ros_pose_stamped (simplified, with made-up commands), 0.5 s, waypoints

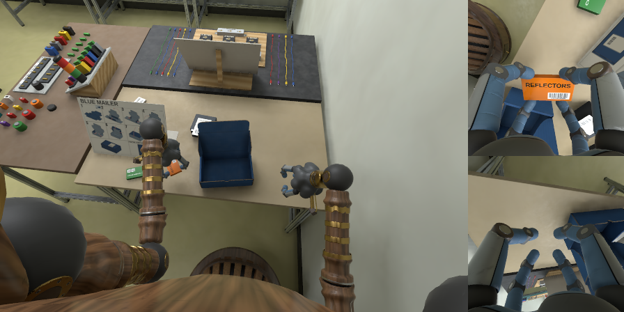R 496 -166 176, 31 28 -91, 47 78 40, 48, tips 0 -33 178, 33 0 179, 0 34 179, -34 0 179. L 515 365 132, 5 2 -100, 12 99 3, 73, tips 0 47 177, 45 2 177, -2 -46 178, -46 -2 177. Base. Camera 100 11 1020, 49 8 -87, 16 -99 0
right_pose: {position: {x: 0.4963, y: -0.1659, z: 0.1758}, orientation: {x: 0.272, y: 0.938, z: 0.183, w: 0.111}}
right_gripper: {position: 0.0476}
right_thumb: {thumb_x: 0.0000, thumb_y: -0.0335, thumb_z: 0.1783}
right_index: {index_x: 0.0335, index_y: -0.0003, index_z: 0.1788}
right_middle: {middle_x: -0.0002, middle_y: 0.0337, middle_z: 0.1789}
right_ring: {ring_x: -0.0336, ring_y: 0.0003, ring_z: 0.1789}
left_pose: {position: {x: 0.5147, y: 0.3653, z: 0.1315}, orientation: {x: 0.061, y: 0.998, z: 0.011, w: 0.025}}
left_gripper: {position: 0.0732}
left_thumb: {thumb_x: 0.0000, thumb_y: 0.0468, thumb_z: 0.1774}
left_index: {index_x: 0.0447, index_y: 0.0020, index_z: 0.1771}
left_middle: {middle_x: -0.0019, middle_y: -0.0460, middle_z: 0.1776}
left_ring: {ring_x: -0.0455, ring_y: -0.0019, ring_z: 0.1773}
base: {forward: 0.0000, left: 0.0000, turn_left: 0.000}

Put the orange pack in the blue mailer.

right_pose: {position: {x: 0.4963, y: -0.1660, z: 0.1757}, orientation: {x: 0.273, y: 0.938, z: 0.183, w: 0.111}}
right_gripper: {position: 0.0475}
right_thumb: {thumb_x: 0.0000, thumb_y: -0.0340, thumb_z: 0.1784}
right_index: {index_x: 0.0333, index_y: -0.0005, index_z: 0.1788}
right_middle: {middle_x: 0.0005, middle_y: 0.0342, middle_z: 0.1789}
right_ring: {ring_x: -0.0340, ring_y: 0.0010, ring_z: 0.1789}
left_pose: {position: {x: 0.4714, y: 0.3443, z: 0.1323}, orientation: {x: -0.120, y: 0.992, z: 0.004, w: 0.043}}
left_gripper: {position: 0.0577}
left_thumb: {thumb_x: 0.0000, thumb_y: 0.0385, thumb_z: 0.1747}
left_index: {index_x: 0.0353, index_y: -0.0092, index_z: 0.1738}
left_middle: {middle_x: 0.0089, middle_y: -0.0347, middle_z: 0.1741}
left_ring: {ring_x: -0.0346, ring_y: 0.0091, ring_z: 0.1736}
base: {forward: 0.0000, left: -0.0001, turn_left: 0.000}
